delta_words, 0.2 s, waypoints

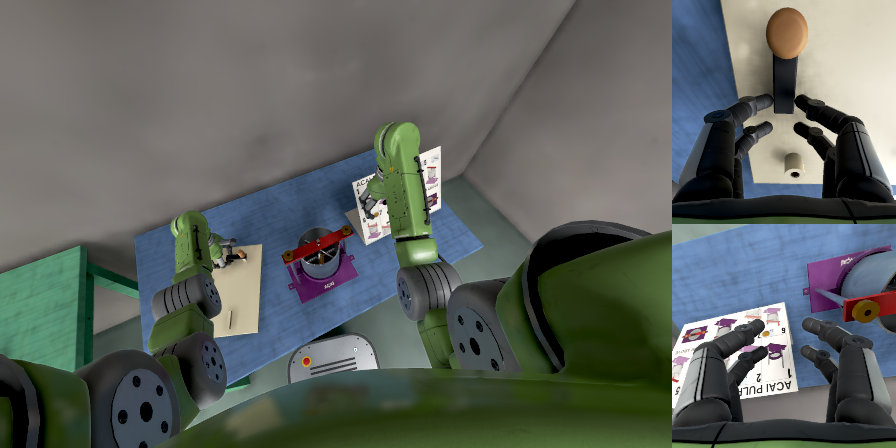R 131 601 408, 0 100 0, -96 0 -29, 41, tips 18 -29 146, 18 28 146, -18 28 147, -18 -29 146. L -433 866 355, 1 100 0, 11 0 -99, 23, tips 18 19 146, 18 -20 147, -18 -21 146, -18 20 146. Base. Camera 900, 0 86 51, 100 0 0

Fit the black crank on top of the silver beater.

R right 0 close 1t500500500i500500500m500500500r500500500 L right 0 close 9t500495500i500505500m500504500r500495500 B500500500
